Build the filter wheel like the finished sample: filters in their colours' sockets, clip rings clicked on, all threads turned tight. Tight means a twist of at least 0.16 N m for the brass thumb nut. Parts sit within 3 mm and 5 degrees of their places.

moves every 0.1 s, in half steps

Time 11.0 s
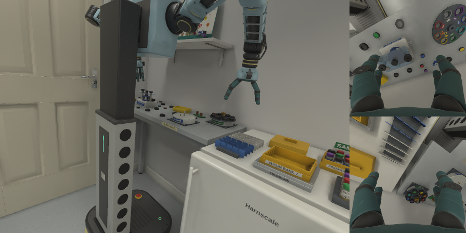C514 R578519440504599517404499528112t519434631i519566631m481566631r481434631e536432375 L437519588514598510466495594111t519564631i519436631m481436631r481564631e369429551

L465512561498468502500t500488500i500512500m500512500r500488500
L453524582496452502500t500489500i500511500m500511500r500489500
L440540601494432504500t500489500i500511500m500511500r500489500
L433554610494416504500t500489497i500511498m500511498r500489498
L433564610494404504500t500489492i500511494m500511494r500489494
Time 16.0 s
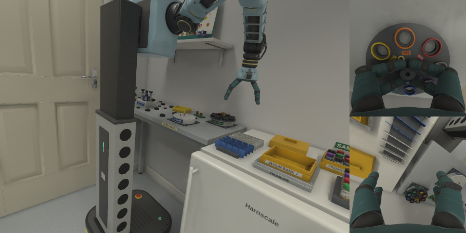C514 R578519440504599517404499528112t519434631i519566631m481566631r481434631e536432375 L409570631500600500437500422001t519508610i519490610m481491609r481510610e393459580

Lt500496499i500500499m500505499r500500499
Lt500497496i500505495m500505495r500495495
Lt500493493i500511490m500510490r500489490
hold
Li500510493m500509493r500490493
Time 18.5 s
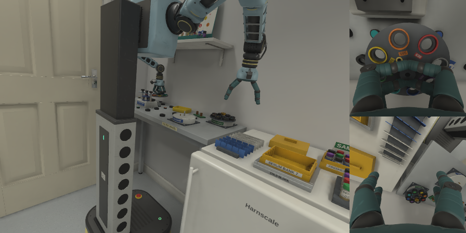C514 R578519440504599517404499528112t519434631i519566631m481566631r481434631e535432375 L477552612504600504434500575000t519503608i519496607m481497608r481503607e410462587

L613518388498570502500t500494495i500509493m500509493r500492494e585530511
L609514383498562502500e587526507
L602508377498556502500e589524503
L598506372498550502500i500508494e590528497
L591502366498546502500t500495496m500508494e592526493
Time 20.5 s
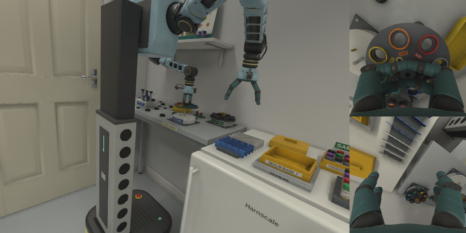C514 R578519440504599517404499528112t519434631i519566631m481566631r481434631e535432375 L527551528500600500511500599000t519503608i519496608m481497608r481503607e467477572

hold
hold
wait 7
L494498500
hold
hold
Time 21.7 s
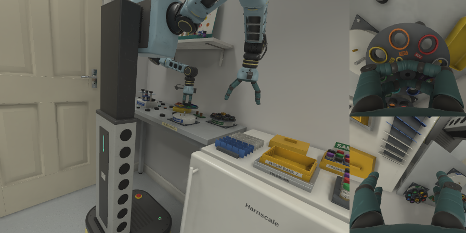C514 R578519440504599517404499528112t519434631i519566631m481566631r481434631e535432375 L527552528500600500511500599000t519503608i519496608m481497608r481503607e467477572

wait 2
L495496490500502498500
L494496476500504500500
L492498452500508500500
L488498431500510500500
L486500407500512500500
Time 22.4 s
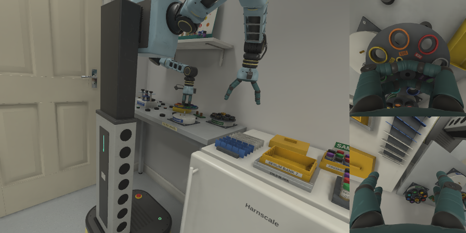C514 R578519440504599517404499528112t519434631i519566631m481566631r481434631e535432375 L526552524500600500514500599000t519503608i519497608m481497608r481503607e469478570

L483500393500514500500t500491492i500513489m500513488r500488489
L483500393500514500500t500495496i500507495m500507494r500494495
L486500407498514500500
L488502429498510500500t500491492i500513489m500513488r500488489
L490504451498508500500
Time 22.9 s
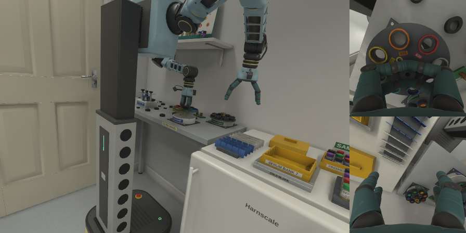C514 R578519439504599517404499528112t519434631i519566631m481566631r481434631e535432375 L524552504499600500523500597000t519503608i519497608m481497608r481503607e475481561

L494502470
hold
hold
Lt500496497i500507495m500506495r500494496
Lt500491492i500513489m500512488r500488489
hold
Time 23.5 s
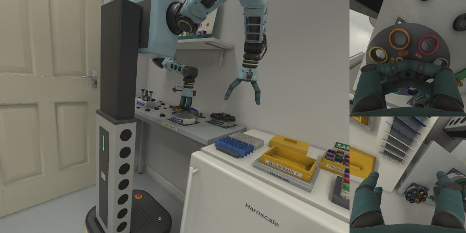C514 R578519440504599517404499528112t519434631i519566631m481566631r481434631e535432375 L523553500499600499525501597000t519503608i519497608m481497608r481503607e476482558

L496498500
L496502500
L496508500
L496512500
L496512498t500496496i500506495m500506495r500494496
L496512498t500491492i500513489m500513489r500488490
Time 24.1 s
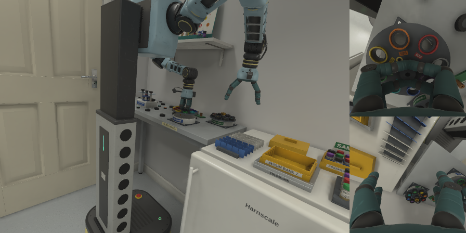C514 R578519440504599517404499528112t519434631i519566631m481566631r481434631e535432375 L523555500499600499525501597000t519503608i519497608m481497608r481503607e476483558

L496514500
L498514500
L498514500t500496497i500506496m500506495r500495496
L496496500t500490492i500513489m500513488r500488489
L498490500
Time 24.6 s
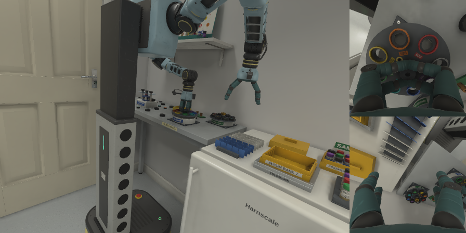C514 R578519440504599517404499528112t519434631i519566631m481566631r481434631e535432375 L523557500499600499525501597000t519503609i519497608m481497608r481503608e475484557

hold
hold
hold
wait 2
L496500500
L496502500
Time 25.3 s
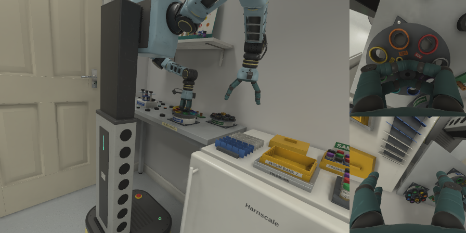C514 R578519440504599517404499528112t519434631i519566631m481566631r481434631e535432375 L523556500499600499525501597000t519503609i519497608m481497608r481503608e476483558

hold
hold
L498500500
L498500500
L498502500
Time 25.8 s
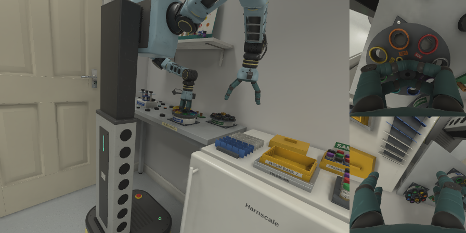C514 R578519440504599517404499528112t519434631i519566631m481566631r481434631e535432375 L523557500499600499525501597000t519503609i519497608m481497608r481503608e475484557

L498504500
hold
L498504500
hold
L496504500
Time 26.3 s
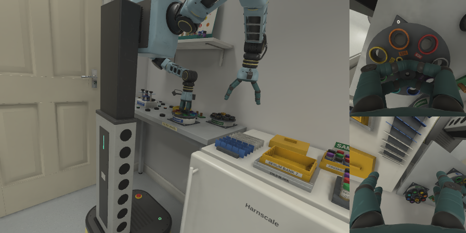C514 R578519440504599517404499528112t519434631i519566631m481566631r481434631e535432375 L523558500499600499525501597000t519503609i519497608m481497608r481503608e475484557

hold
L496504500
hold
L498504500
Lt500497498i500504497m500504497r500497498
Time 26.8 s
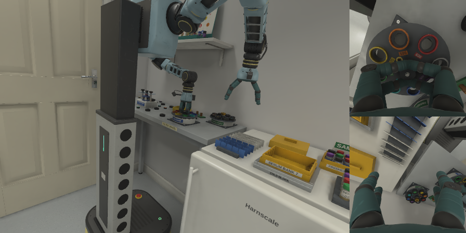C514 R578519440504599517404499528112t519434631i519566631m481566631r481434631e535432375 L523559500499600499525501597000t519503609i519497608m481497608r481503608e475485557

L498504500
Lt500498498
L496504500t500490492i500513488m500513488r500488489
L496504500
L496504500t500498498i500504497m500504497r500497498
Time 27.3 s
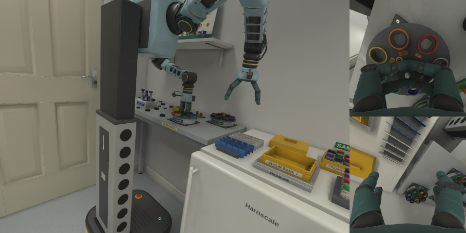C514 R578519440504599517404499528112t519434631i519566631m481566631r481434631e535432375 L523560500499600499525501597000t519503609i519496608m481497608r481503608e475485556

L498504500t500490491i500513488m500513488r500488489
hold
L498504500
hold
L496504500t500490492
hold
L496502500
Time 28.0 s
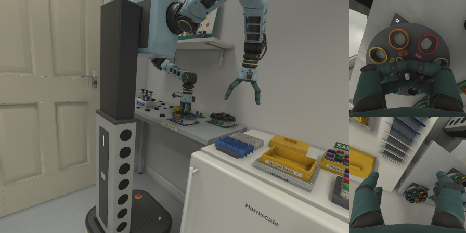C514 R578519440504599517404499528112t519434631i519566631m481566631r481434631e535432375 L523561500499600499525501597000t519503609i519496608m481497608r481503608e475485556

L496500500
L498498500
L498498502
L498496502
L498494500
L500496498
L500500498
hold
L498504498
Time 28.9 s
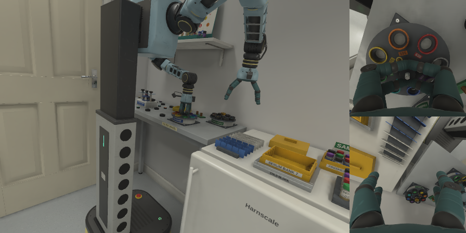C514 R578519440504599517404499528112t519434631i519566631m481566631r481434631e535432375 L523561500499600499525501597000t519503609i519496608m481497608r481503608e475485556

Lt500499498i500503498m500503498r500498499
L500504500
L500502500t500498498i500504498
L496498498t500496497i500506496m500506496r500495497
Lt500496496i500507495m500507495r500494496
L496500498m500506495
Lt500490492i500513488m500513488r500487489
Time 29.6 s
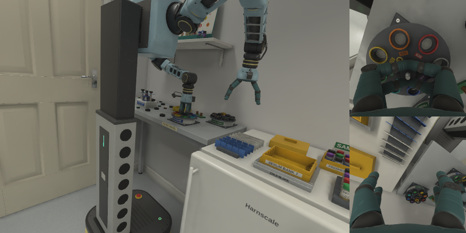C514 R578519440504599517404499528112t519434631i519566631m481566631r481434631e535432375 L523561500499600499525501597000t519503609i519497608m481497608r481503608e475486556

L496502498
L496504500t500496497i500506496m500506496r500494497
L496502500m500505496r500495497
L494500502
hold
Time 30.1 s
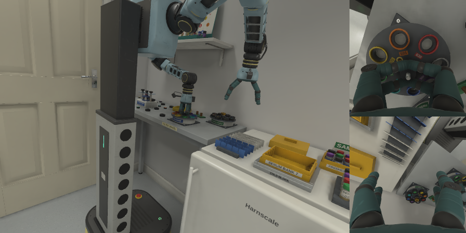C514 R578519440504599517404499528112t519434631i519566631m481566631r481434631e535432375 L523561500499600499525501597000t519503609i519497608m481497608r481503607e475486556

L494496504t500490492i500513488m500513488r500488489
L497496506
hold
L497494506
L498494502
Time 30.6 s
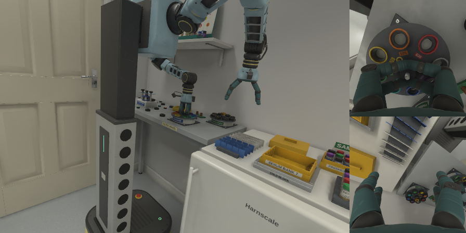C514 R578519439504598517404499528112t519434631i519566631m481566631r481434631e535432375 L523561500499600499525501597000t519503609i519497608m481497608r481503608e475485557

L498496500
L498500500
L498502500
L498504500
L498504500
hold
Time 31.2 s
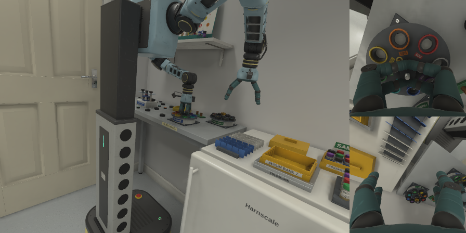C514 R578519440504599517404499528112t519434631i519566631m481566631r481434631e535432375 L523561500499600499525501597000t519503609i519497608m481497608r481503607e475485556

L498502502
L500500504
L502498504
hold
L502496502
L500496500
hold
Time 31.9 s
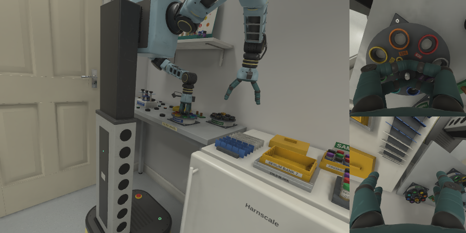C514 R578519439504598517404499528112t519434631i519566631m481566631r481434631e535432375 L523561500499600499525501597000t519503609i519497608m481497608r481503608e475485556

L500500500
hold
L498502500
L498504500
L500502502
L502502502
L502498498
L498498500
hold
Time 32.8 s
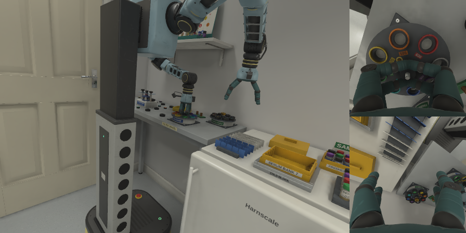C514 R578519440504599517404499528112t519434631i519566631m481566631r481434631e536432375 L523561500499600499525501597000t519503609i519497608m481497608r481503608e475486556

L498500500
L498502500
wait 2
L498500496
hold
L496498496
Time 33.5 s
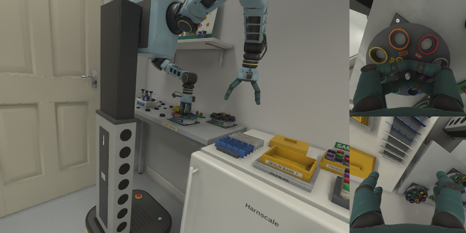C514 R578519440504599517404499528112t519434631i519566631m481566631r481434631e535432375 L523561500499600499525501597000t519503609i519497608m481497608r481503607e475486556

L496496498
hold
L498498500
L498500500
L498502500
hold
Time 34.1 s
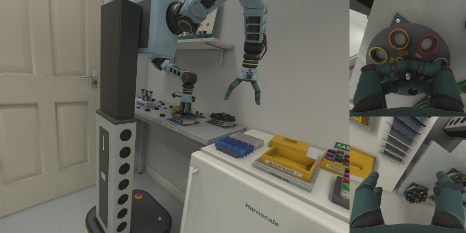C514 R578519440504599517404499528112t519434631i519566631m481566631r481434631e535432375 L523561500499600499525501597000t519503609i519497608m481497608r481503607e475486556

L496502498
hold
L494500500
L492498501
hold
L492496501
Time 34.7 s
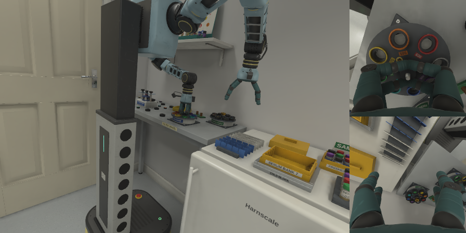C514 R579519440504599517404499528112t519434631i519566631m481566631r481434631e535432375 L523561500499600499525501597000t519503609i519497608m481497608r481503607e475486556

L494496500
L496498500
L496500500
L496502500
L496504500
hold
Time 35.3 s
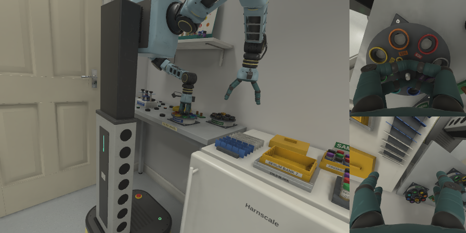C514 R578519440504599517404499528112t519434631i519566631m481566631r481434631e535432375 L523561500499600499525501597000t519503609i519497608m481497608r481503607e475486556

L494504502
L494500504
hold
L496500502
hold
L496500500
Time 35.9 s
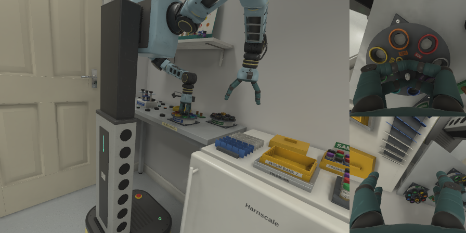C514 R578519439504599517404499528112t519434631i519566631m481566631r481434631e535432375 L523561500499600499525501597000t519503609i519497608m481497608r481503607e475486556

L496502500
hold
L496502504
L496500504
L498500502
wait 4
L498500504
L498498506
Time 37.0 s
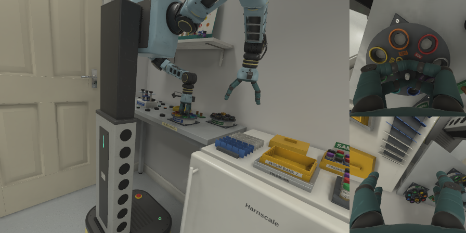C514 R578519439504599517404499528112t519434631i519566631m481566631r481434631e535432375 L523561500499600499525501597000t519503609i519497608m481497608r481503607e475486556

L499498508
L501494508
L500496502
L500498500
L500502500
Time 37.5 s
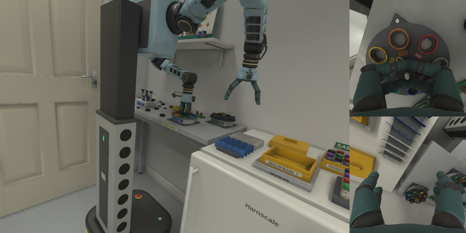C514 R578519439504599517404499528112t519434631i519566631m481566631r481434631e535432375 L523561500499600499525501597000t519503609i519496608m481497608r481503608e475486556

hold
L500504500
hold
L502502504
L502498504
L500498500
L500500500
hold
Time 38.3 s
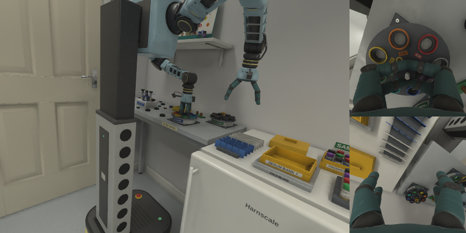C514 R578519439504598517404499528112t519434631i519566631m481566631r481434631e536432375 L523561500499600499525501597000t519503609i519496608m481497608r481503608e475486556

L498502500
hold
L500502500
L504500500
L504498502
L504496502
L502496498
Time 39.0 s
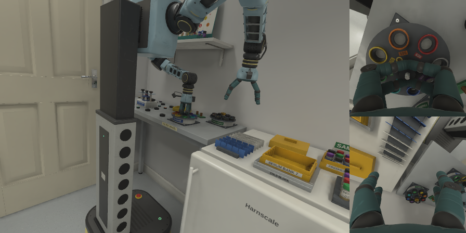C514 R578519440504599517404499528112t519434631i519566631m481566631r481434631e536432375 L523561500499600499525501597000t519503609i519496608m481497608r481503608e475486556

L500496498
L500498498
L500500498
L498502498
L500502498
L502502498
L504500498
L502498496
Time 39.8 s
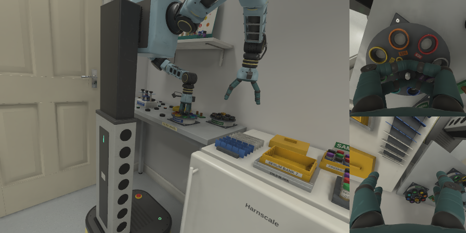C514 R578519440504599517404499528112t519434631i519566631m481566631r481434631e535432375 L523561500499600499525501597000t519503609i519496608m481497608r481503607e475486556

L498498498
hold
L498500498
hold
L498502498t500497498i500505497m500504497r500496498
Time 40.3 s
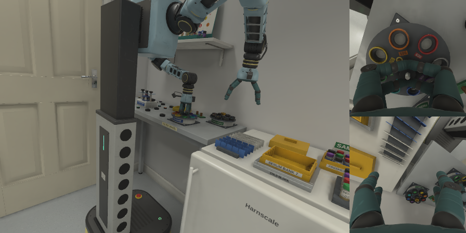C514 R578519440504599517404499528112t519434631i519566631m481566631r481434631e535432375 L523561500499600499525501597000t519503609i519496608m481497608r481503607e475486556

L498500496
L498498496
L498498498
L498500500
Lt500498498i500504497r500497498
L498502500
hold
L498500496
L498498496t500496497i500506496m500505496r500495497
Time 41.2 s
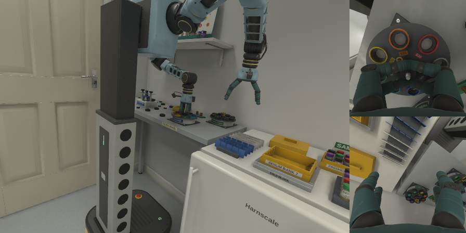C514 R578519440504599517404499528112t519434631i519566631m481566631r481434631e535432375 L523561500499600499525501597000t519503609i519497608m481497608r481503607e475486556

hold
L496494494
L496496498
L496498498
Lt500497497i500505496r500496497
L496502498
hold
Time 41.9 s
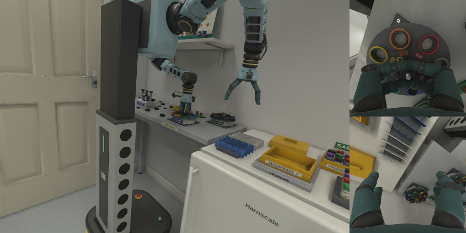C514 R578519440504599517404499528112t519434631i519566631m481566631r481434631e535432375 L523561499499600499525501597000t519504609i519497608m481497608r481503607e475486556

Lt500496497i500506496m500506496r500495497
L496502498t500495496i500507495m500507495r500493496
L494500497
L494498498
L494498500
L496500500
Li500506496m500506495r500494496
L496502500
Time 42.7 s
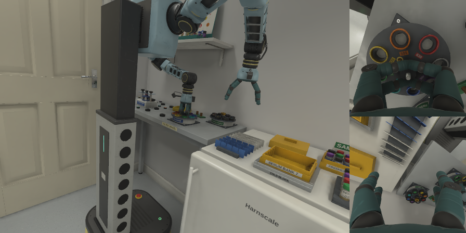C514 R578519440504599517404499528112t519434631i519566631m481566631r481434631e535432375 L523561499499600499525501597000t519504609i519497608m481497608r481503608e475486556

hold
L492500501t500496497
L494498500
L496500500
Lt500489492i500513489m500513488r500487489
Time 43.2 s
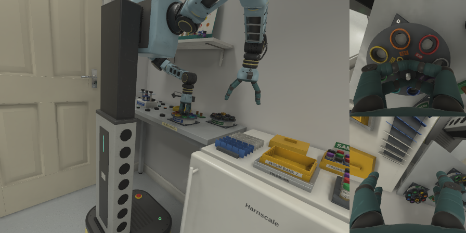C514 R578519440504599517404499528112t519434631i519566631m481566631r481434631e535432375 L523561500499600499525501597000t519504609i519497608m481497608r481503608e474486556

L498502500i500513488
Lt500496497i500505496m500505496r500495497
L496502500i500504497m500504497r500496498
L494500502
L492500503m500504496r500496497
L490498503
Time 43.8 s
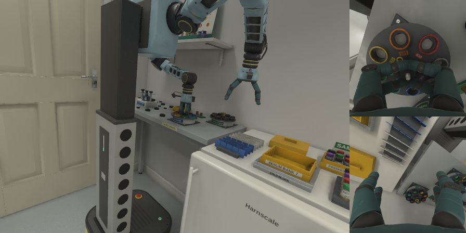C514 R579519439504599517404499528112t519434631i519566631m481566631r481434631e535432375 L523561500499600499525501597000t519504609i519497608m481497608r481503608e474486556

L492496503t500490492i500513488m500513488r500488489
L496496502
L498498502
L498500502
hold
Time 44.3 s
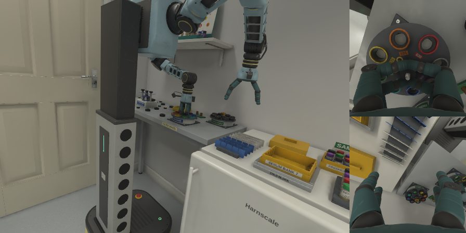C514 R578519439504599517404499528112t519434631i519566631m481566631r481434631e535432375 L523561500499600499525501597000t519503609i519497608m481497608r481503608e474486556

hold
hold
L498498500
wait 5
Li500512488m500512488
Lt500491491r500489489
Lt500492491i500510488m500511488r500490489
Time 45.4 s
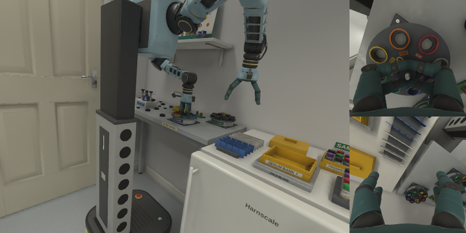C514 R578519440504599517404499528112t519434631i519566631m481566631r481434631e535432375 L523561500499600499525501597000t519503609i519497608m481497608r481503608e475486556

Lt500499495i500504493m500504493r500497494
Lt500511499i500490499m500490499r500511499
Lt500520502i500480502m500480502r500520502
Lt500521503i500477504m500477504r500523504
Li500482502m500482502r500518503
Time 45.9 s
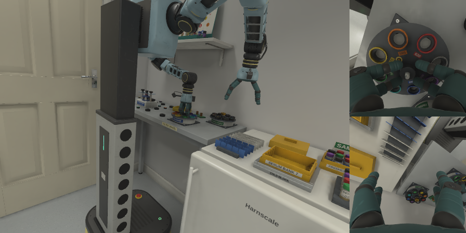C514 R578519440504599517404499528112t519434631i519566631m481566631r481434631e535432375 L523561500499600499525501597024t519523609i519482607m481479609r481521608e475486556

Lt500504500i500487502m500493500r500507501
Lt500499500i500493503m500500499r500500501
Lt500497500i500501501m500503500r500497500
Li500503500
Lt500498500
Li500503500m500502500
Lt500499500i500502500r500499500
